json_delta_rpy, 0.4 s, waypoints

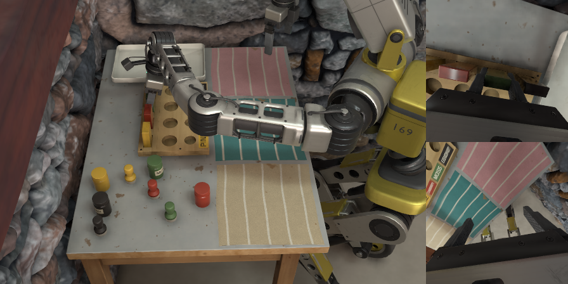R 345 -61 197, 0 0 -100, 0 -100 0, 110. L 610 220 48, 21 15 -97, 57 -82 0, 43. Base. Camera -120 994 1004, 37 -57 -74, -84 -54 0

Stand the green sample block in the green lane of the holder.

{"right": {"position": {"x": 0.1, "y": 0.0, "z": -0.1}}, "left": {"position": {"x": 0.0, "y": -0.1, "z": -0.6}, "rotation": {"roll": 0.1, "pitch": 0.0, "yaw": -0.5}, "grip": 0.48}, "base": {"forward": 0.3, "left": 0.0, "turn_left": 0.0}}
